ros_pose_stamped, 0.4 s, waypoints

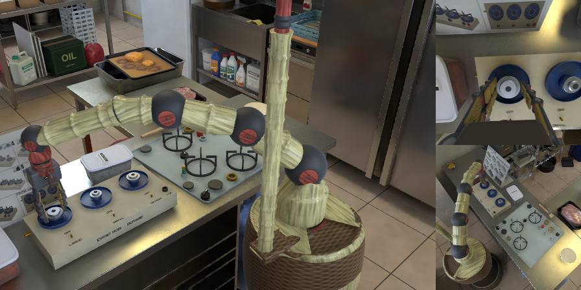R 494 668 984, 0 0 -100, 14 -99 0, 56. Camera -733 832 1960, 70 -46 -54, -55 -84 1
pose: {position: {x: 0.4938, y: 0.6683, z: 0.9836}, orientation: {x: -0.998, y: -0.070, z: -0.002, w: 0.002}}
gripper: {position: 0.0559}

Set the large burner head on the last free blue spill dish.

pose: {position: {x: 0.4936, y: 0.6679, z: 0.9826}, orientation: {x: -0.998, y: -0.070, z: -0.001, w: 0.001}}
gripper: {position: 0.0690}
